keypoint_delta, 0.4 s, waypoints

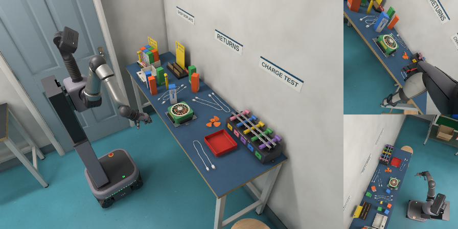R -253 1021 1008, 0 100 0, 85 0 53, 54, tips 13 -6 104, 13 84 105, 5 37 63, -9 34 56. Base. Camera 1260, -6 69 73, 100 9 0

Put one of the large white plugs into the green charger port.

R506500567515499530481500474t500519487i500480487m500500500r500500500
